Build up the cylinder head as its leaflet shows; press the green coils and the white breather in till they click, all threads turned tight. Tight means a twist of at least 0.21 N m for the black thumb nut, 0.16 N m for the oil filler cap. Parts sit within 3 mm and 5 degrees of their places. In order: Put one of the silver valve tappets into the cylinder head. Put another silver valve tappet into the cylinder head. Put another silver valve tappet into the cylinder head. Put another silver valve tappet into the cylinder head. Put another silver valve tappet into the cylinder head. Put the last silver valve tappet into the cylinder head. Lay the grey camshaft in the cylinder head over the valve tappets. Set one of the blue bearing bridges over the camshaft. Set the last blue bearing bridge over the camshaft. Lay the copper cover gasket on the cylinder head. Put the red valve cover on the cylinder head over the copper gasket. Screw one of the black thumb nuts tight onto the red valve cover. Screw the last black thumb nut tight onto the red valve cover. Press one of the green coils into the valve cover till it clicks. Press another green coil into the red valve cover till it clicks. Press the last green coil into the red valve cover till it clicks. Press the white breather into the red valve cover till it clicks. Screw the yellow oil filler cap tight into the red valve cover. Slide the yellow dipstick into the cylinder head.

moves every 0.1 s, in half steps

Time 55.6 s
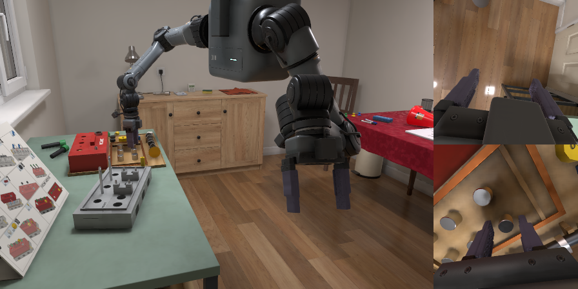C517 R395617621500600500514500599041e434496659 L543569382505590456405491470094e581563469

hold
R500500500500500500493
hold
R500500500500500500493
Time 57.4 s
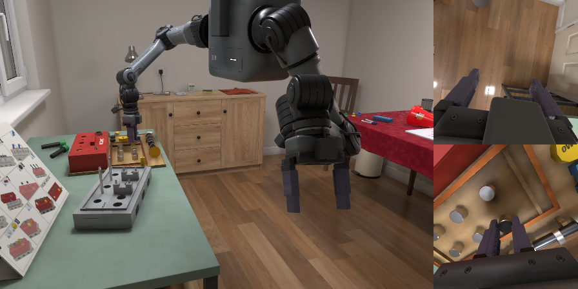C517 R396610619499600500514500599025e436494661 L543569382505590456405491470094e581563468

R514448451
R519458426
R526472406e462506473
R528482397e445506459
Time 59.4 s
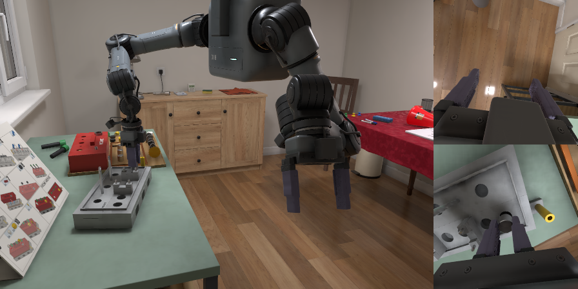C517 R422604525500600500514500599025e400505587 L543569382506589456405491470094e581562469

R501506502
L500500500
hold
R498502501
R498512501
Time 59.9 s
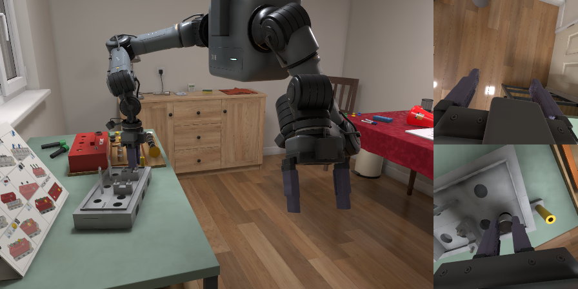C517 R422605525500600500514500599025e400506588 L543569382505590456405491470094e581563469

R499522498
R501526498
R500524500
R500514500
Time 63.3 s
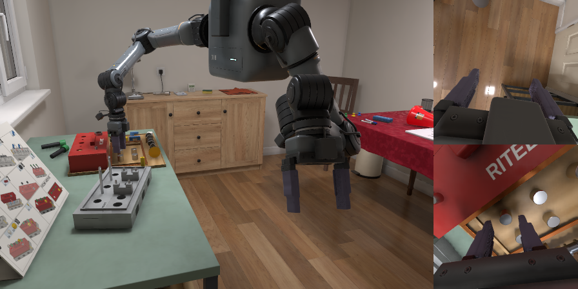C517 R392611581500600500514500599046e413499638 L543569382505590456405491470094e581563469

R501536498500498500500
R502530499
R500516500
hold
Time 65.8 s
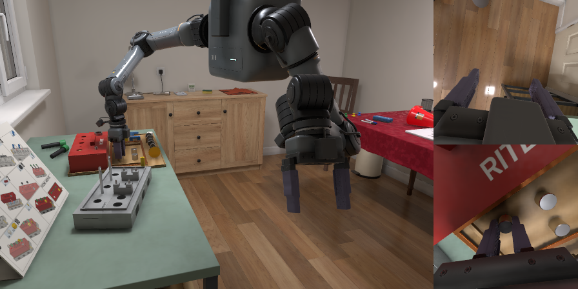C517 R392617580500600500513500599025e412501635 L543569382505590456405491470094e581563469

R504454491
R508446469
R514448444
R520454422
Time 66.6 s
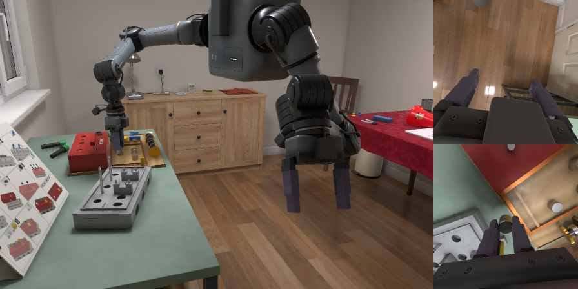C517 R399597552500600500513500599025e403496618 L543569382506589456405491470094e581562469

R527466401
R529466401e479486408
R528464399e483468399
R527464399e490466393
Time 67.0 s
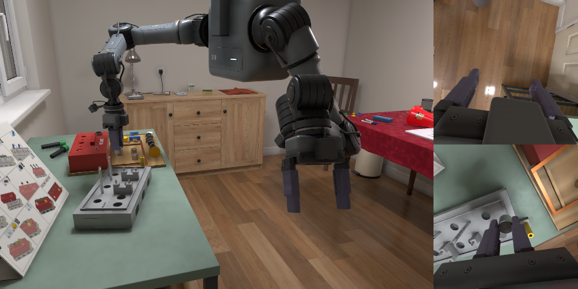C517 R406590530500600500513500599025e398493597 L543569382506589456405491470094e581563469

R527464401e498460395 Le499500502
R527464401e508462398
R525466402e514464401
R527466401e521464403
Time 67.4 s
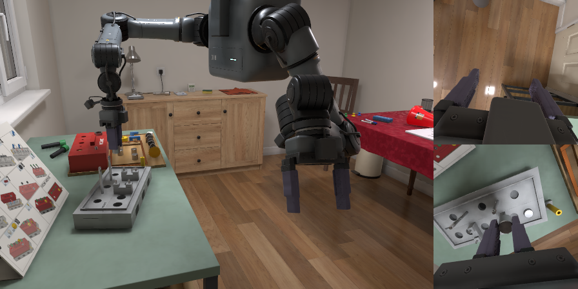C517 R412582508500600500513500599025e399484574 L543569382506590456405491470094e581563469

R527466401e529458403
R527472399e538462403
R527480399e544480403
R529498401e546506409
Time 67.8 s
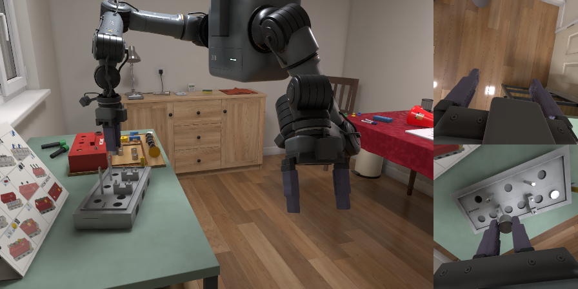C517 R418576485500600500513500599025e408477552 L543569382506589456405491470094e581563469

R526518406
R522544421
R516564438
R511586458
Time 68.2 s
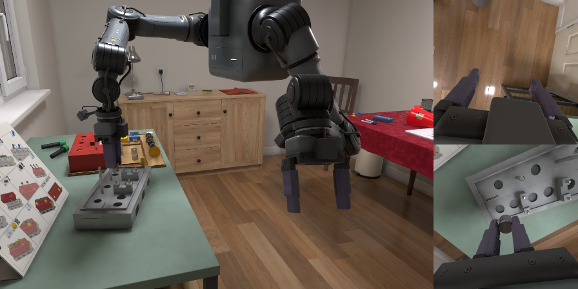C517 R423585467500600500513500599025e418485535 L543569382506589456405491470094e581563469

R506598476
R503588489
R499566496
R498536501
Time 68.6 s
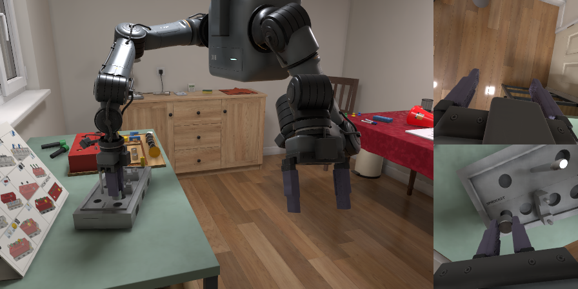C517 R424603463500600500513500599025e425498529 L543569382506589456405491470094e581563469

R499512502
hold
hold
R500510500
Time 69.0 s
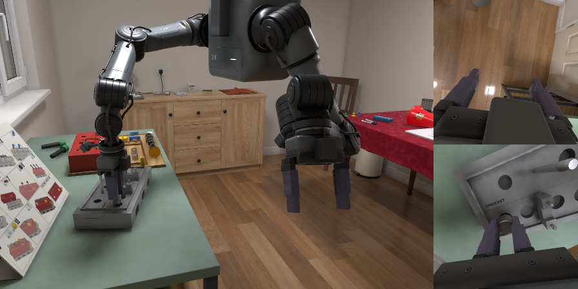C517 R424605464500600500513500599025e425499529 L543569382505590456405491470094e581563469

R501522502
R501526502
R498522501
R500514500
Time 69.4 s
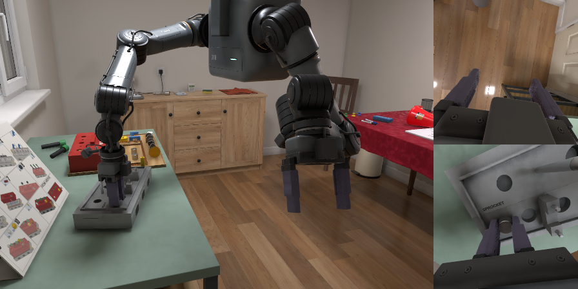C517 R424609464500600500513500599025e426503528 L543569382505590456405491470094e581563469

hold
hold
R500502500502500501511
hold
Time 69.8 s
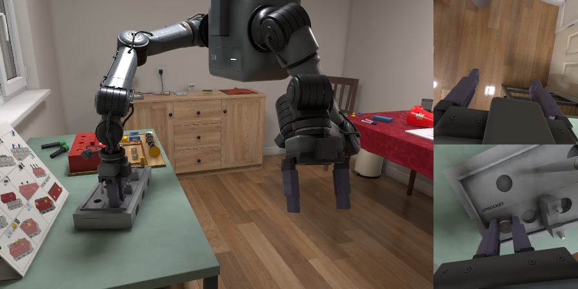C517 R424610464500600500513500599025e427503528 L543569382505590456405491470094e581563469

R500502500500500500500
hold
hold
hold
hold
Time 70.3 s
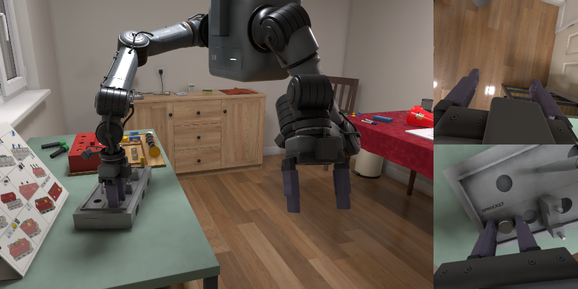C517 R424610464500600500513500599036e427503528 L543569382505590456405491470094e581563469

hold
R501470502
R500440506
R493428521500502500500
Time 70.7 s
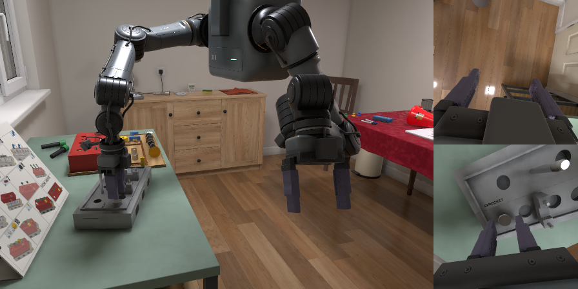C517 R424602465500600500513500599036e424499529 L543569382505589456405491470094e581563469

R492430539
R491442567500504500500
R488458586500504500503
R486478599501504498500
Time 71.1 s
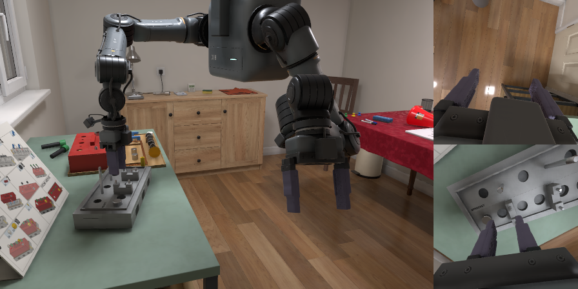C517 R421590481499600500516500599036e412489544 L543569382505590456405491470094e581563469

R485492604501504498504
R486504608502504499500e458490590
R486510608502504499503e465492591
R485514606500504500500e471496593
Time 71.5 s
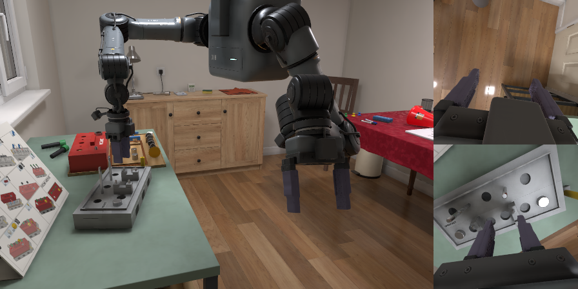C517 R418591505500600500519500598042e402487564 L543569382505590456405491470094e581563469

R485514606500506500500
R484516608
R485516606501504498504
R485514606502504499500
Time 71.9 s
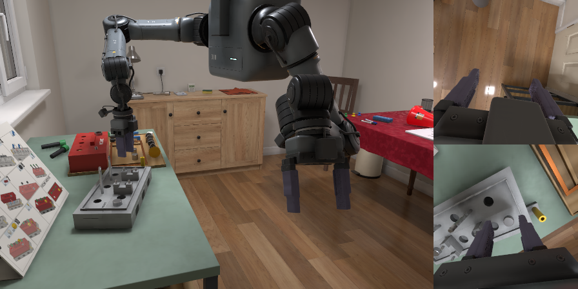C517 R414594528500600500522500597046e398488587 L543569382505590456405491470094e581563469

R485514606500504500500e504496598
R486514608500504500500
R483514606500504500500
R483514604500506500500e529512612
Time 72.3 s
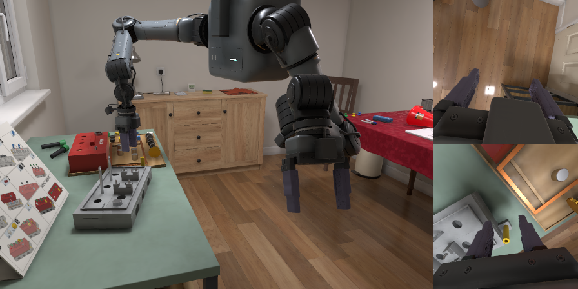C517 R411597552500600500526500597046e400488610 L543569382505590456405491470094e581563469

R485514606e539520614 Le498498501
R485516606502504499500e547520612
R485518604500504500500e558522606
R486524593500504500500
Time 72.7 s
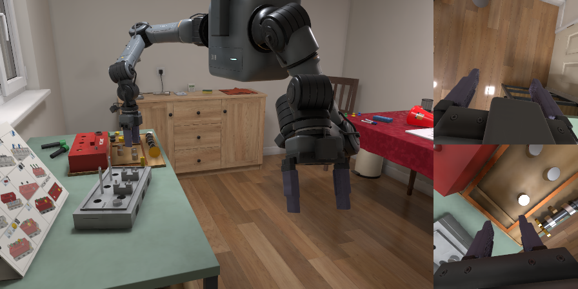C517 R408601576500600500529500596046e411492635 L543569382505590456405491470094e581563469

R489532580500504500500
R493538550
R496538522
R498524507
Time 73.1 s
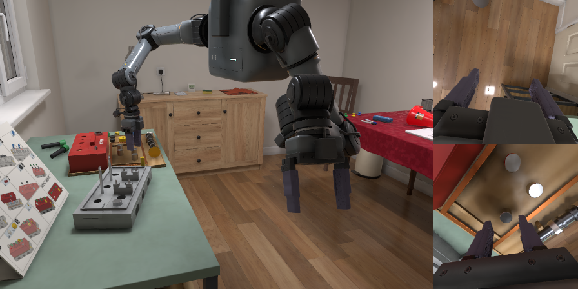C517 R406609585500600500530500595046e417495644 L543569382505590456405491470094e581563469

hold
hold
hold
R501516498
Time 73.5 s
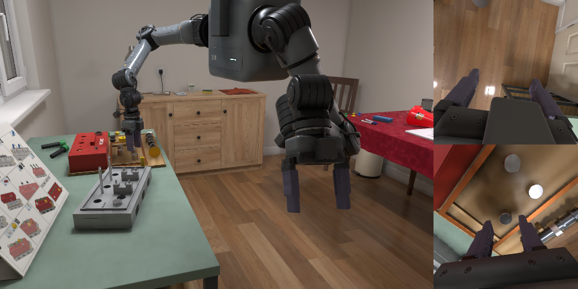C517 R406610585500600500530500595046e417495644 L543569382505590456405491470094e581563469

R501534498
R502536499
R500530500
R498516501
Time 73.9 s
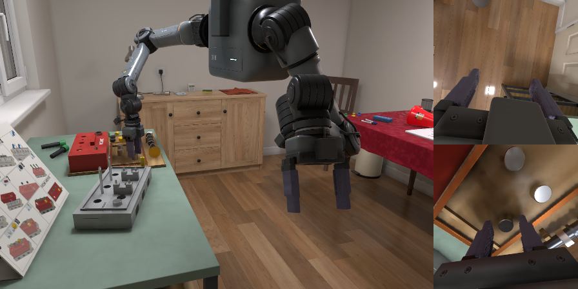C517 R406617585500600500530500595046e415498641 L543569382506590456405491470094e581563469

R500504500
R499500498501500502500
R500500500501500502493
R500500500500500500500
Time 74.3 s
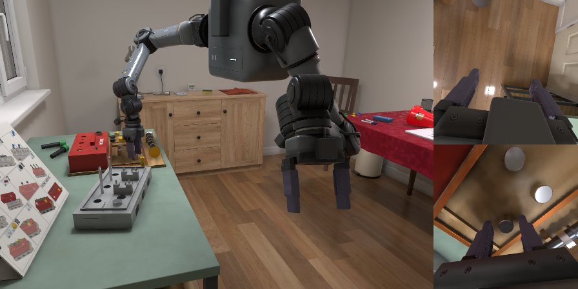C517 R406617585500600500530500595046e415498640 L543569382505589456405491470094e581563469

hold
hold
hold
R500500500500500500493
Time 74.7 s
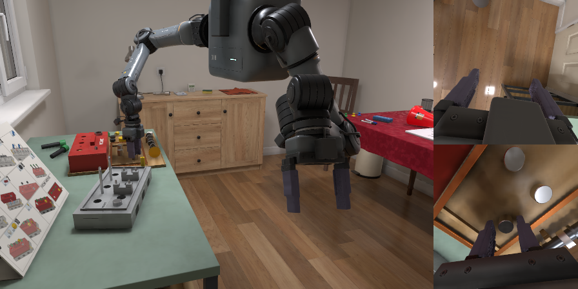C517 R406617585500600500530500595033e415498640 L543569382505590456405491470094e581563469

hold
R500500500500500500493
hold
R500500500500500500493
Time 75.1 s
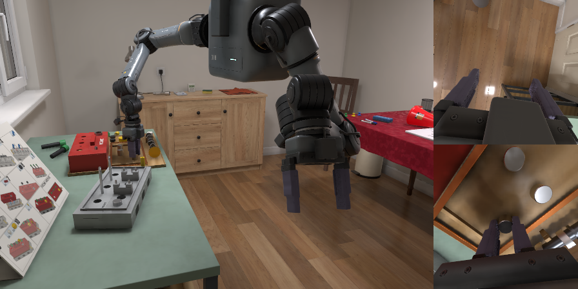C517 R406617585500600500530500595025e415498640 L543569382505590456405491470094e581563469

hold
hold
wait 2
R499478498
R501456496500502500500
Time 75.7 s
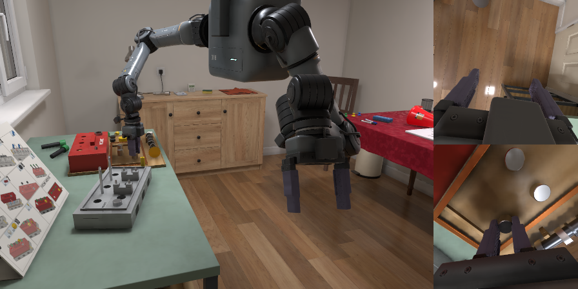C517 R406614584500600500530500595025e415498641 L543569382505590456405491470094e581563469

R504454482500506500500
R507460463500512500500
R511466433500520500500
R513472411501528498500
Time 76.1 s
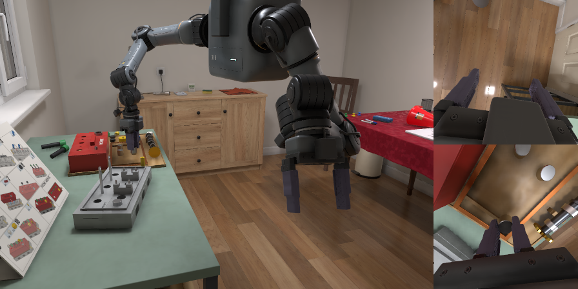C517 R408605574500600500542500591025e413496638 L543569382506590456405491470094e581563469

R516474400501532498500
R516476398500532500500
R516476398500532500500e460496405
R516476398500532500500
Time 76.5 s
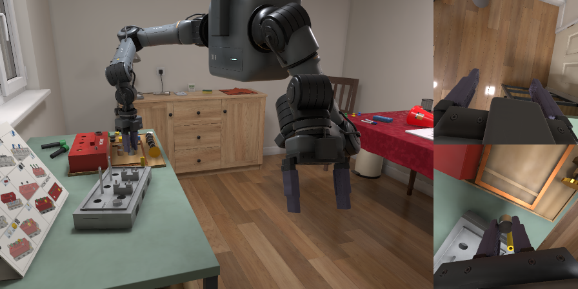C517 R411600554500600500560500580025e403496618 L543569382506589456405491470094e581563469

R514476399500532500500
R516476400500532500500
R516476398500534500500
R516476398500534500500e493492398
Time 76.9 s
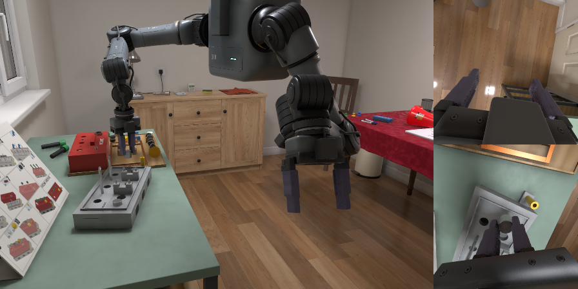C517 R415595531500600501578499562025e398497596 L543569382506589456405491470094e581562469

R516476398498532501500e499474397
R516474398498532501500e506474399
R516474398500532500500e513478397
R516476400500532500500e518476400
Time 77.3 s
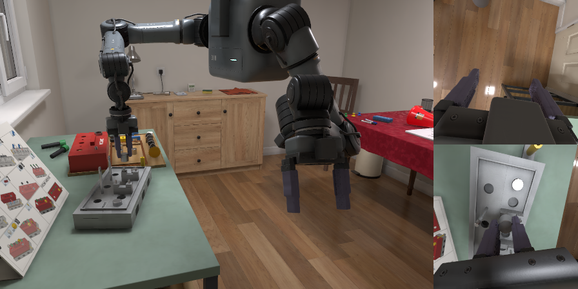C517 R419589506500600501593500538025e400492573 L543569382506589456405491470094e581563469

R514476399498532501500e524476406
R514482401500532500500e532478406
R514490401500532500500e537488407
R516504407498530501500e540508419
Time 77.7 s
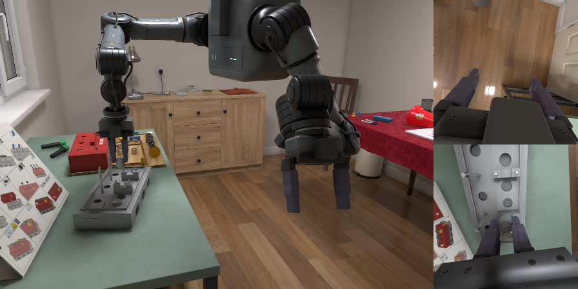C517 R422586483500600501599500514025e407488551 L543569382506589456405491470094e581562469

R512522430498522501500
R507540457500514500500
R502558477
R500570492498502501500
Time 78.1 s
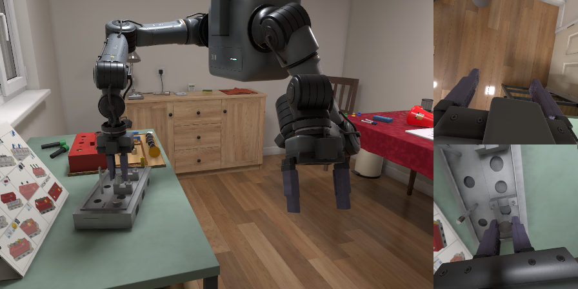C517 R424596474501600501600499504025e414494540 L543569382506589456405491470094e581562469

R500562500
R499546502
R500524500
hold
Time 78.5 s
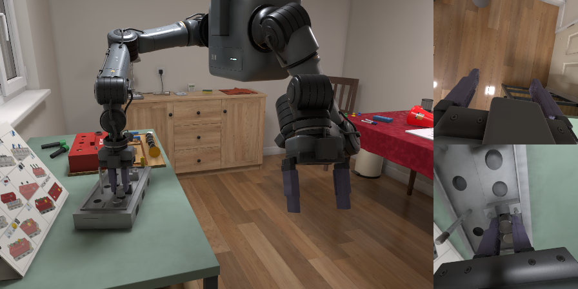C517 R424605474500600500600500504025e416501539 L543569382505589456405491470094e581563469

R500500500
hold
R500502500
R501512502
R501522502
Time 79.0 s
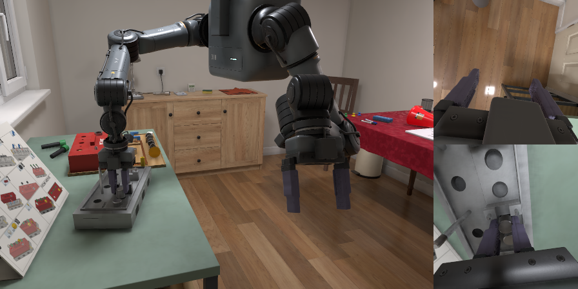C517 R424606475500600500600500504025e416502539 L543569382505590456405491470094e581563469

R501526502
R500522500501500502500
R499512498
hold
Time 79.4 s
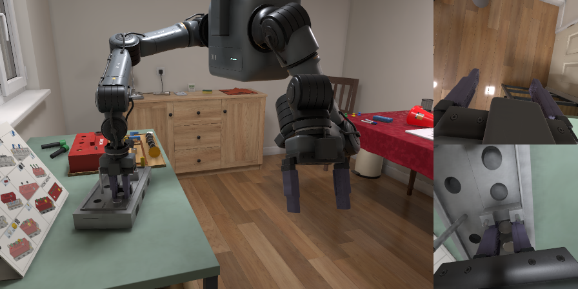C517 R424610475500600500600500504025e417505538 L543569382505590456405491470094e581563469

R500502500
hold
R500502500500500500512
hold
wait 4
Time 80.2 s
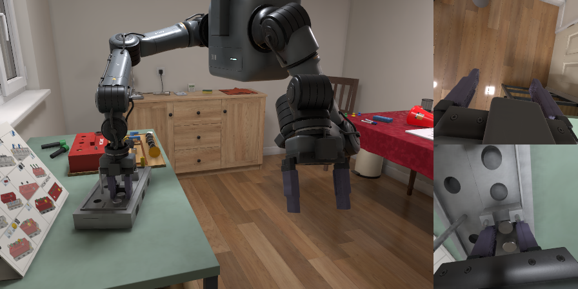C517 R424610475500600500600500504037e417505538 L543569382505590456405491470094e581563469

hold
hold
R498470501e492476502
R499438502500502500500e484456509
R495416512500508500500e474448526
